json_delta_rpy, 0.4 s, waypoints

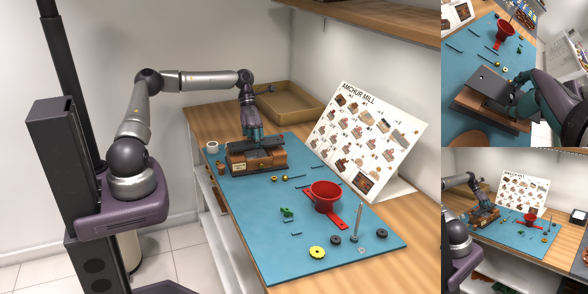R 519 163 113, 0 0 -100, -11 -99 0, 52, tips 15 14 124, 24 81 125, 6 81 125, -10 43 56, -22 42 51. Base. Camera 113 -862 748, 22 83 -51, 96 -28 -5

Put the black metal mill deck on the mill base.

{"arm": {"position": {"x": -0.5, "y": 0.1, "z": -10.2}, "grip": 0.39, "thumb": {"thumb_x": 3.9, "thumb_y": 36.2, "thumb_z": -10.1}, "index": {"index_x": -2.2, "index_y": -22.6, "index_z": -4.4}, "middle": {"middle_x": -0.9, "middle_y": -14.7, "middle_z": -3.0}, "ring": {"ring_x": -0.1, "ring_y": 0.3, "ring_z": -0.2}, "little": {"little_x": 0.4, "little_y": 0.0, "little_z": 0.0}}, "base": {"forward": 0.0, "left": 0.1, "turn_left": 0.0}}
